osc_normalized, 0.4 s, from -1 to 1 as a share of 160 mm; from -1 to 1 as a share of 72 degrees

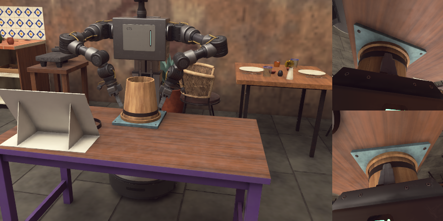R 492 -21 827, -4 37 -93, -99 -12 0, 0. L 463 209 826, 5 -37 -93, 99 12 0, 0. Base. Camera 2126 506 1380, -93 -15 -33, -16 99 2

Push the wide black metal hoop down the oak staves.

[-0.003, 0.004, -0.026, 0.003, 0.000, 0.000, 1.00, 0.005, -0.008, -0.025, 0.000, 0.000, 0.000, 1.00, 0.000, 0.000, 0.000]
